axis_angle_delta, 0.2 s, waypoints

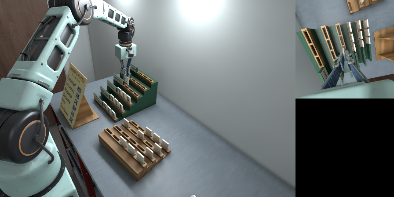R 548 373 1026, -1 0 -100, -100 -1 1, 5. Base. Camera 84 -370 1511, 52 62 -58, 78 -62 5

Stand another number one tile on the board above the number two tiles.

position: 0.0 0.0 -1.7; rotation: 0.82 -0.52 0.25 0.1; gripper: 0.0
base: 0.0 0.0 0.0
